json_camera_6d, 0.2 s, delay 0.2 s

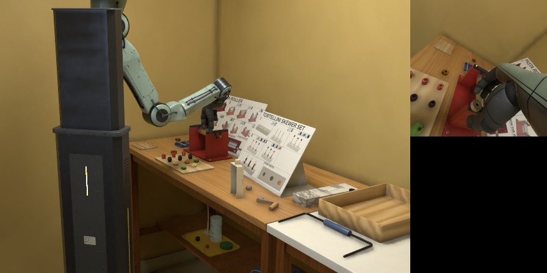R 16 -43 2443, -4 95 32, -27 -32 91, 51, tips 19 21 149, 31 91 150, 8 91 150, -13 49 80. Base. Camera 1523, 1 -97 -23
{"arm": {"position": [0.016, -0.043, 2.443], "rotation": [-0.962, 0.053, -0.267, -0.269, -0.315, 0.910], "gripper": 0.051, "thumb": [0.019, 0.021, 0.149], "index": [0.031, 0.091, 0.150], "middle": [0.008, 0.091, 0.150], "ring": [-0.013, 0.049, 0.080]}, "base": [0.000, 0.000, 0.000]}

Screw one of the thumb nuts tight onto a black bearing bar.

{"arm": {"position": [0.016, -0.042, 2.443], "rotation": [-0.962, 0.057, -0.266, -0.271, -0.291, 0.918], "gripper": 0.051, "thumb": [0.019, 0.021, 0.149], "index": [0.031, 0.091, 0.150], "middle": [0.008, 0.090, 0.150], "ring": [-0.013, 0.049, 0.080]}, "base": [0.000, 0.000, -0.001]}
